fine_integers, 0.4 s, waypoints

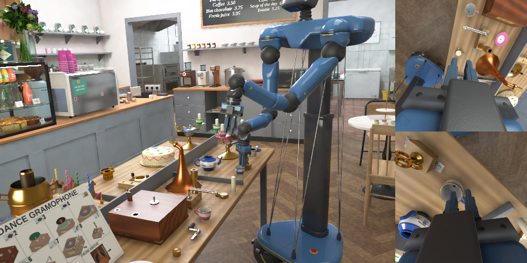R 388 -142 73, -2 -12 -99, 18 98 -12, 18. L 694 109 366, 20 -3 -98, 57 -81 15, 18. Base. Camera 1620 1229 709, -54 -81 -23, -82 57 -5
38848,-14220,7271,-2882,-31107,1856,1813,69437,10893,36633,28862,9313,2831,1775,0,0,0

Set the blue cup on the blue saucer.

38885,-14651,4112,-2981,-31100,1850,1813,69463,10865,36621,28866,9313,2829,1775,-9,-1,-4
